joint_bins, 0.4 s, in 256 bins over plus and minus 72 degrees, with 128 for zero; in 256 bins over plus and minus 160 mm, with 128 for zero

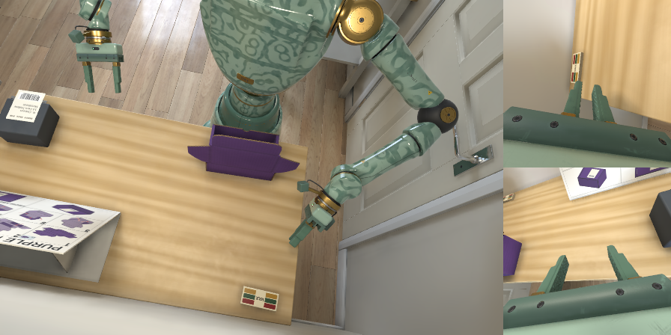R joints 76 99 -98 134 -138 22 -148, 409 -333 132, 68 37 -63, 39 -91 -12, 65. L joints 52 71 -71 107 29 -27 -16, 561 335 85, 81 -24 -54, -56 -2 -83, 18. Torso joints 338. Base. Camera 790 190 948, -39 -5 -92, -40 91 13

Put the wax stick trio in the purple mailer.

128 128 128 128 128 128 128 152 154 109 109 109 149 106 80 42 128 128 128 128
